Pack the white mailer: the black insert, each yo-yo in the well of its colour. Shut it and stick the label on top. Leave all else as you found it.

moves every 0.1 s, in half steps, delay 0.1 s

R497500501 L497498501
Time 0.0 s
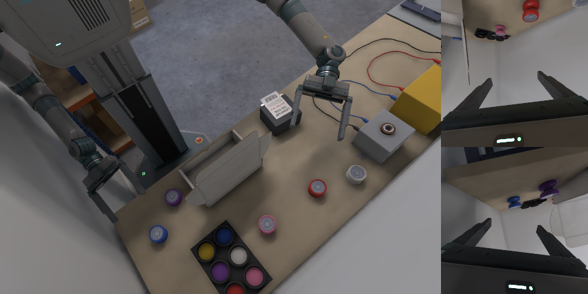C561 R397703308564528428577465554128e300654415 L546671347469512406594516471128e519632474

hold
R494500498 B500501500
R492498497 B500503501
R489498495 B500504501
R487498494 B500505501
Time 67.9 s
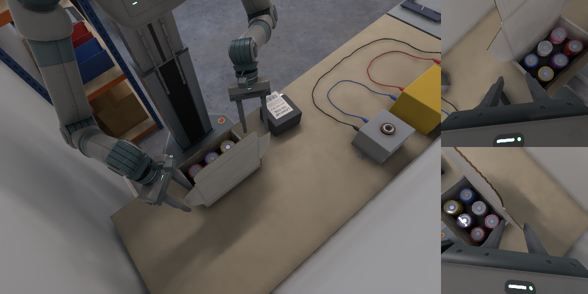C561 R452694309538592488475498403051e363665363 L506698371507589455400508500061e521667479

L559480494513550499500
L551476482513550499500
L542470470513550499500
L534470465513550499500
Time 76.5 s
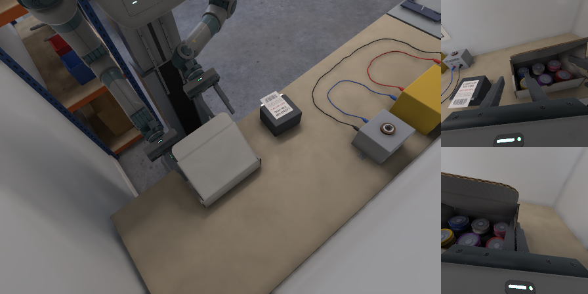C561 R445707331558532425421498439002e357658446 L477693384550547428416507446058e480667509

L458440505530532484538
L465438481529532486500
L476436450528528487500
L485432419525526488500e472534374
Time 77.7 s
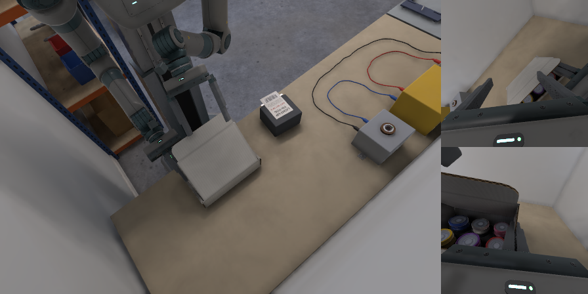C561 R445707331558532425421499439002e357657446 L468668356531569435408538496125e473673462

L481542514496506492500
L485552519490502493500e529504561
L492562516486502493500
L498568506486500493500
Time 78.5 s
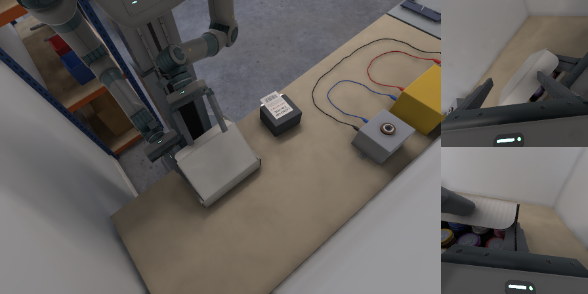C561 R445707331558531424421499439002e357657445 L466683356533561428411545497124e481674474

L527542470493500493500
L531524465493500493500
L533506462492498494500e526502476
L529498469
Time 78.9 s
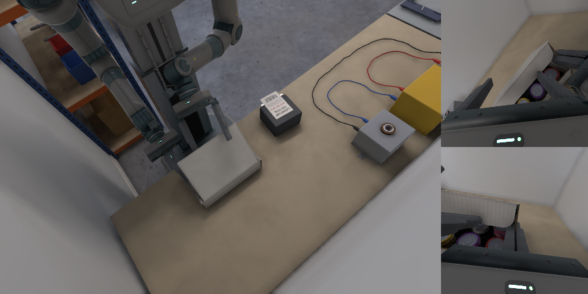C561 R445707331557532424420498440002e359658446 L468690352534557425412547496125e485674475

L521494476493498496500
L516494484
hold
L506496499
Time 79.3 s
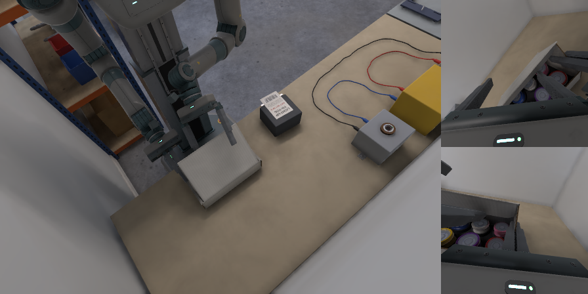C561 R445707331557532424420498440002e359658446 L472690348534554423413548495125e488674472

L501498506500496500500
L493502514503496502500
L485504526507498504500
L476502532513498506460
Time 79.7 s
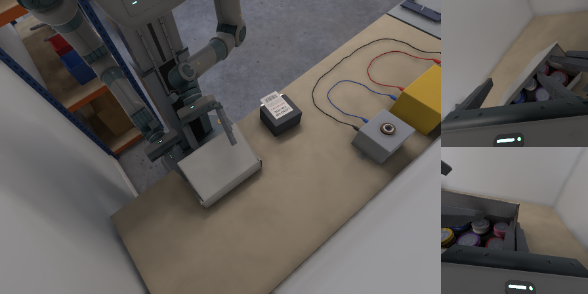C561 R445706331557532424420498439002e359658446 L471690348535555424413548495125e487674472

L468498534519498508460
L463494530522498510473
L458494522524498511500
L463496516522498510500
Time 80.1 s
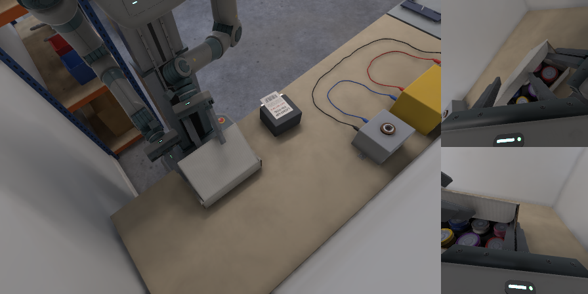C561 R445706331557532424421498439002e358658446 L467691353533563429411545499078e482674472

L469496510516498508500
L478498507511498505500
hold
hold
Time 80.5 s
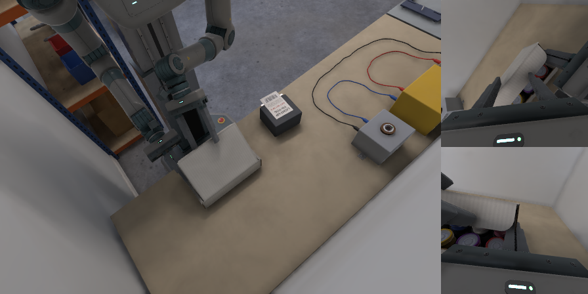C561 R445707331557532425421498439002e358658446 L462690355530571436409540503078e476674469

hold
hold
R501500503499500497514
hold
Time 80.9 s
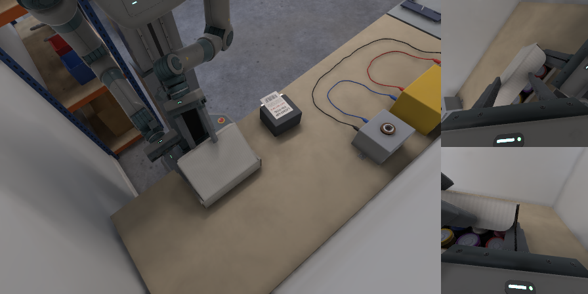C561 R445707331557532424421498439002e358658446 L461690355530572437408540503078e475674468

hold
hold
R499498502
R496496507
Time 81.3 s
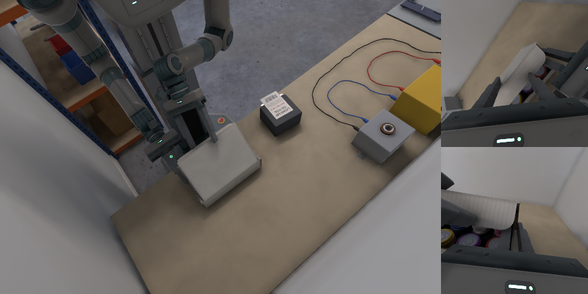C561 R445707331558531424421499439016e358658446 L461690355530572437408540503078e475674468

R489492517
R476484535
R462478552
R446470569
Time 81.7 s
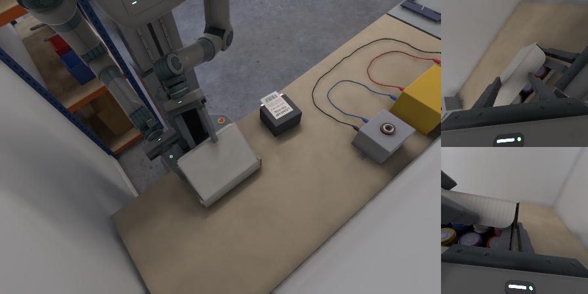C561 R443706333558531424421499439016e356656447 L461690355530572437408540503078e475674468

R432466575
R421468560
R415474532502500501500
R426482495508500506500 L499502502498502499500
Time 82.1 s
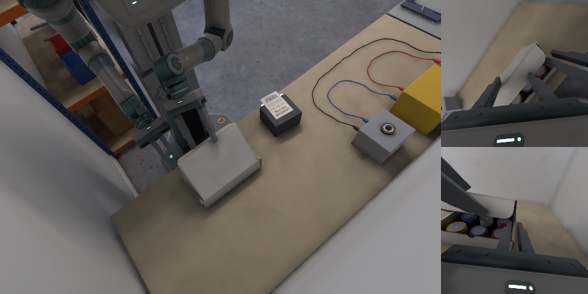C561 R433701344558531425421499439016e347647456 L461690355530572437408540503078e475674468

R442490468517500511500 L498508503
R469494453525502517500 L497520505494502498500
R493494447530504523500 L494530508492502497500e521500526
R508492450535504526500 L493540510488502497500e525500534
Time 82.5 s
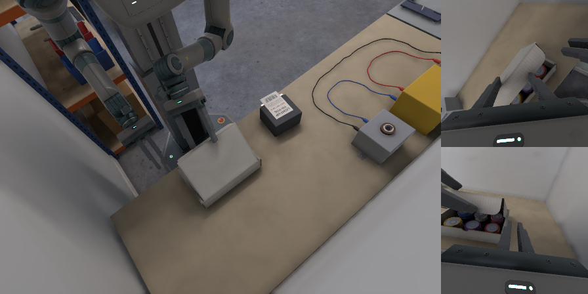C561 R423699341556539427421500439016e338643454 L460691356530571436409541503078e476674470

R512492455535504526500 L495544511486504495500e523500537
R511494466530504520500 L496544509485502494500e520500538
R507494476522504515500 L497544508483502493500
R503496488513502509500 L498540506485500494500
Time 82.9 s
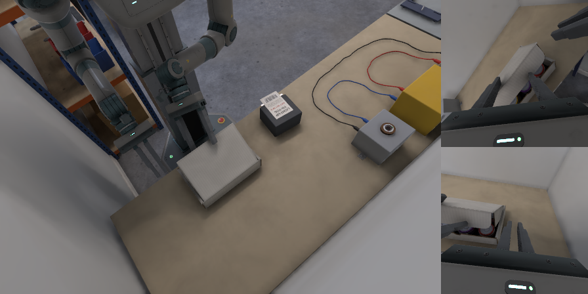C561 R424698333548559435420500441016e343651446 L459697357531565431410544501078e479674475

R502498494 L498538506487500494500
L498536506
L498532506
L498530506501500503500
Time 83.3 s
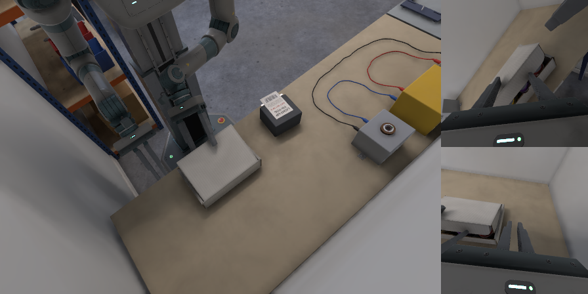C561 R425698332545564438419500441016e345654442 L459703358533558426412547498078e481673479

L497528508503500502500
L498524506
L498518506505498503500
L497514508507498504500
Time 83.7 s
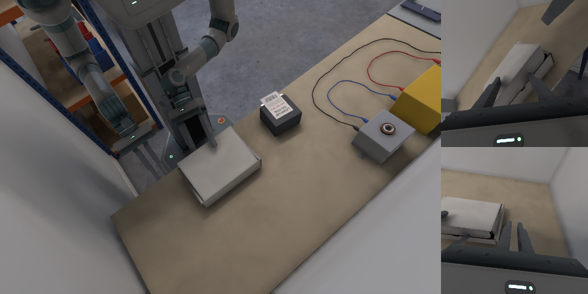C561 R425698332545564438419500441016e345654442 L458707359532559426412547498078e481673480

L496514509508500506500
L494520513513500506500
L490526515514500507500
L491532513514498507500
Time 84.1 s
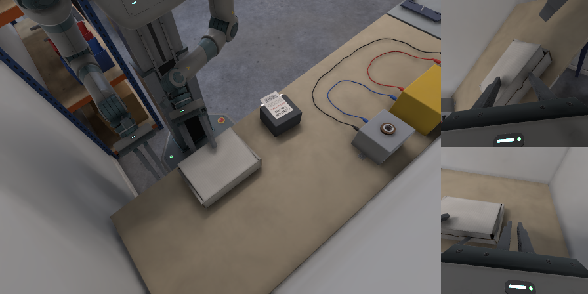C561 R425698331545564438419500441016e345654442 L457709360531562428411545500078e480673480

L494536508513500506500
L498536503509500504500
L502530501
L502524501503500502500
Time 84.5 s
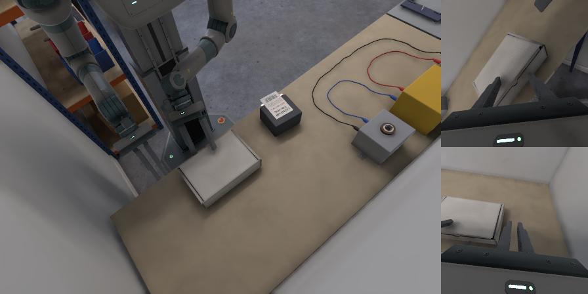C561 R425698332545564438419500441016e345654442 L456714361530568433409542503078e479673480

L502516501
hold
hold
hold
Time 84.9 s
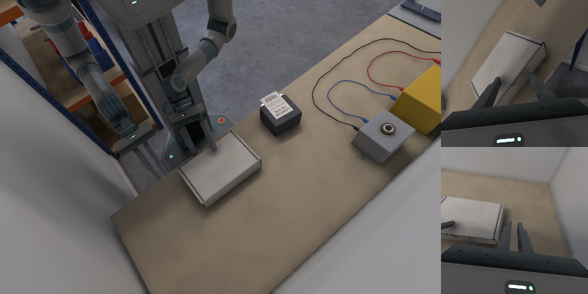C561 R425698332545564438419500441016e345654442 L456716361530568433410543503079e479673479

hold
hold
R503500499
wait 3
L501504503
L499496504
L497478512503502499500e506500502
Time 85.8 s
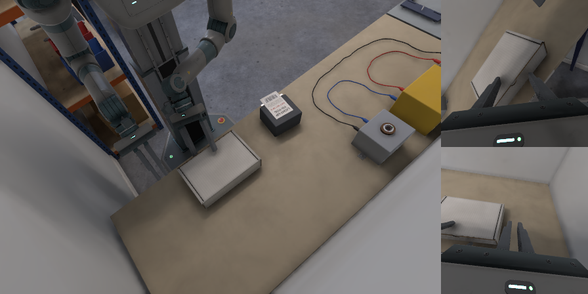C561 R425698332545564438419500441016e345654442 L456716361530568433410543503079e478673479

L499462523503504495461
L512450539503508488500
R502498501 L531454557504514481500
L558466578504518473500
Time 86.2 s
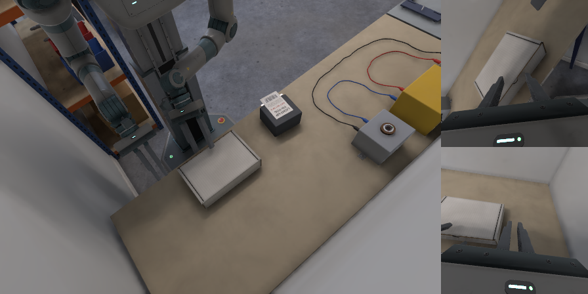C561 R425698331545564438419500441016e345654442 L456712364530569434411545506045e480673481

R503498502500500500496 L582476589504520469500e591484576
R509498501500498500500 L593484597506520466500e605476584
R519496501500494500500 L600488599506520466500e611468585
R536494500502486501500 L601490600505520465500e613458586
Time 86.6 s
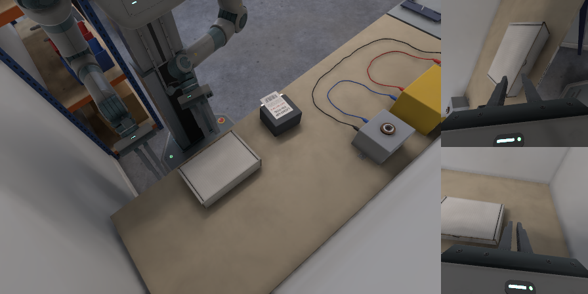C561 R425698332545564438419500441012e345655442 L467708377534566432420558516039e492671492

R553494500501480503500 L601490600505522465500
R567492502502474504500 L601490600505522465500
R574492502503472502500e501530428 L601490600505522465500
R575490503503472502500 L600490599508522464500
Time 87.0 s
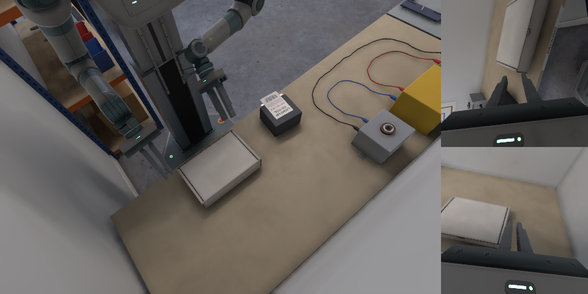C561 R433697332550565443425500434012e345657435 L483706393538561430435571527039e510664507

R571490502503472502500 L600488599506522463500e605416576
R558492503502476501500 L600488599506520463500e603410572
R540494501502482501500 L598488598505520465500
R523496501 L592490592505520467500
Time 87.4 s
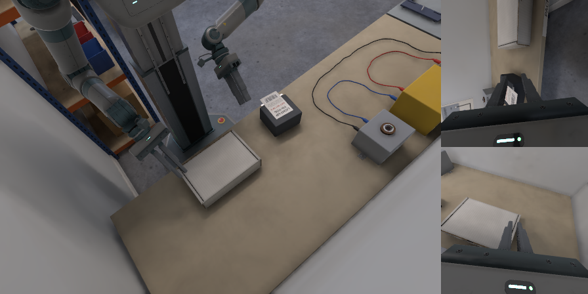C561 R444696332557566452435500424012e346662424 L499705409540556427454581537039e527651520

L583492581505518472500
L563498557503514478500
L544500532503508485500
L525502512
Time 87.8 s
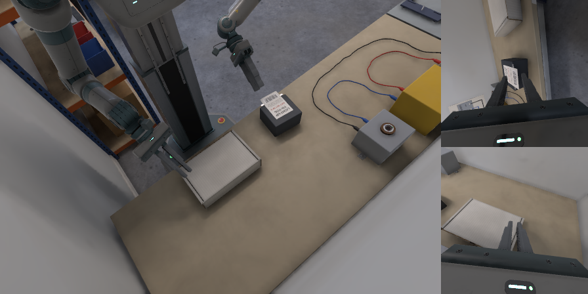C561 R447695332559567455439500421012e346663420 L512704423541551425472586543039e540637529

L513502502
hold
hold
hold
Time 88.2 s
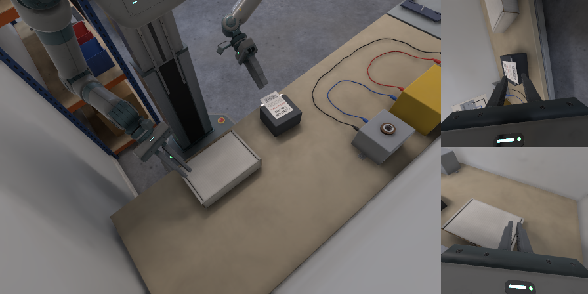C561 R447695332559567455439500421012e346663420 L516704424542550424476587544039e542634529

L498500499
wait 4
R497500501 L497500498
hold
hold
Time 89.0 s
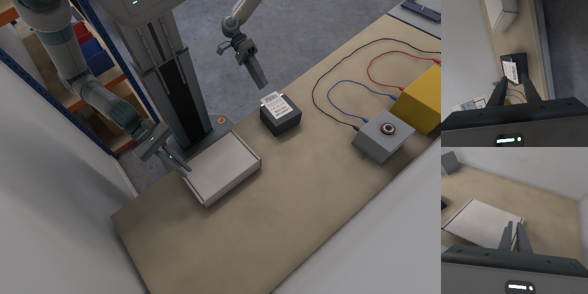C561 R447696332559567455439500421012e346663420 L516704424542550424475586544039e541635529

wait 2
L501500496
L503502492
L507506486
L509510480
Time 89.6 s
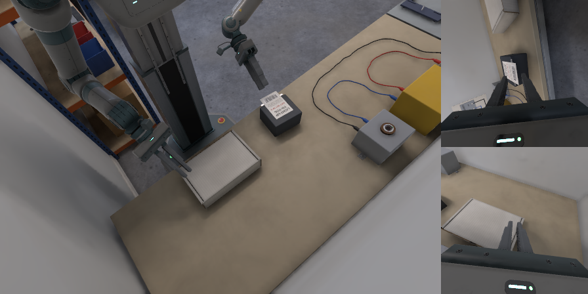C561 R447696332559567455439500421012e346663420 L516704423542550424476587544039e541635529

L512514475
L514516473
L515512471
L515508471e510508478
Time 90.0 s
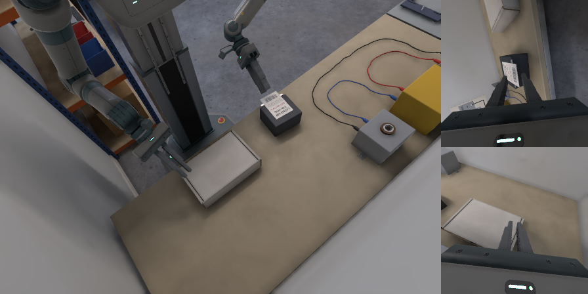C561 R447696332559567455439500421012e346663420 L518707420542550424476587544039e541637527

L514502473
L511498476
L508496481
L503496488
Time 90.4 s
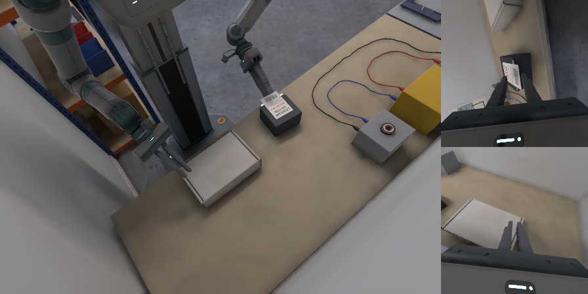C561 R447696332559567455439500421012e346662420 L520708415542550424476587544039e543638524

hold
L499498497
hold
L498498499500500500460
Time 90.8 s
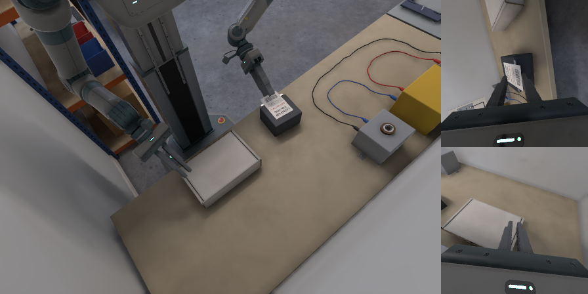C561 R447696332559567455439500421012e346662420 L521707414542550424475586544039e543638523

hold
hold
L500498500
hold
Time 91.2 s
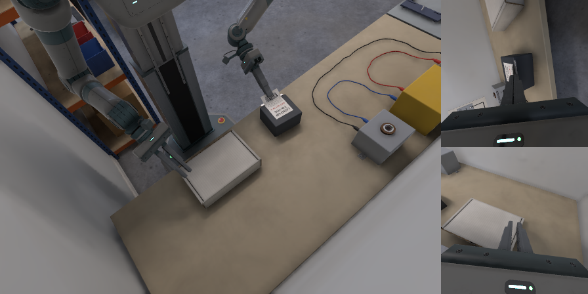C561 R447696332559567455439500421012e346662420 L521707414542550424475586544000e543638523

L500494500
L500488500
L500478500
L500466500
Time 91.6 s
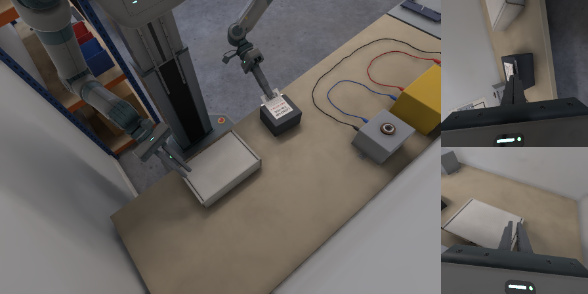C561 R447696332559567455439500421012e346662420 L521707414542550424475586544000e543638523

L500450500
L493440496498500499500
L485438487497500498500
L466450468495498497500
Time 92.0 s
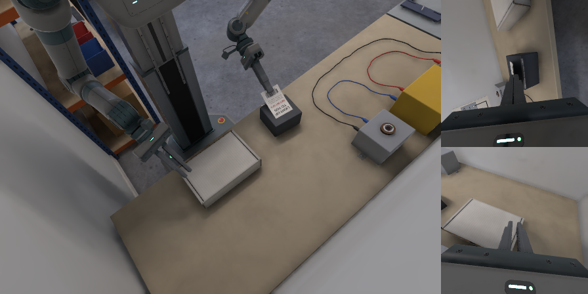C561 R447696332559567455439500421012e346662420 L521700414542550424475586544000e545636524

L444466443492496494500e453566463
L426482423488494492500e426592442
L412494409487494491500e406606429
L405500402485494490500e393606420
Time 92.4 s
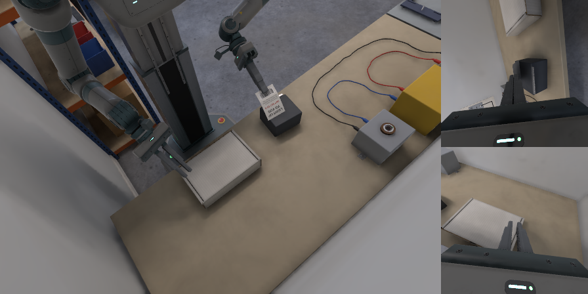C561 R447696332559567455439500421012e346663420 L514694407544546423477589540000e539644520

L400502398487494491500e387600414
L400504398487494491500e383588409
L400504398487494491500e383578406
L400504398485494490500e384566404
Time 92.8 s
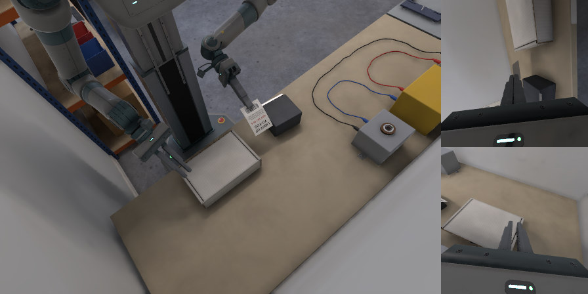C561 R447696332559567455439500421012e346663420 L499694390549538422480592533000e522660506

L400504398484494492500e386556401
L400502398484494492500e388546397
L400504398486494493500
L403504400486494493500
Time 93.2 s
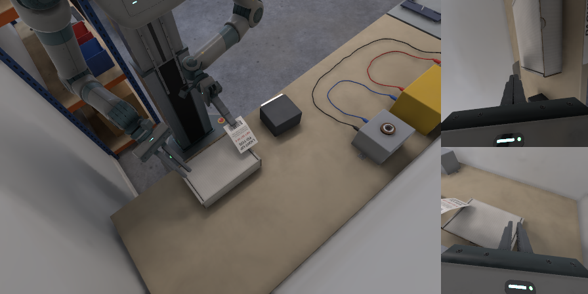C561 R447696332559567455439500421012e346663420 L484695374554528421485596524000e503670491

L407504405488496492500
L421506420490496493500
L440508440492498494500
L463508462
